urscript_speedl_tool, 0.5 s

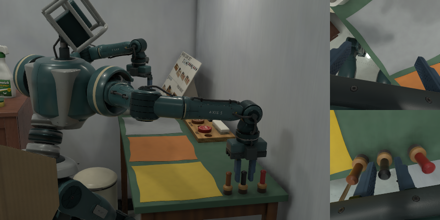R 248 532 1056, 0 100 1, 98 0 18, 32. L -116 429 1710, 0 100 0, 82 0 -57, 110. Base. Camera 584, 0 29 96, 100 -1 0

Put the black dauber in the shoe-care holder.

speedl(in_tool([0.001, 0.000, 0.006, 0.00, 0.00, 0.00]), a=5) # right
rq_move(191) # right
speedl(in_tool([0.000, 0.000, 0.000, 0.00, 0.00, 0.00]), a=5) # left
rq_move(0) # left
set_base([0.000, 0.000, 0.000])
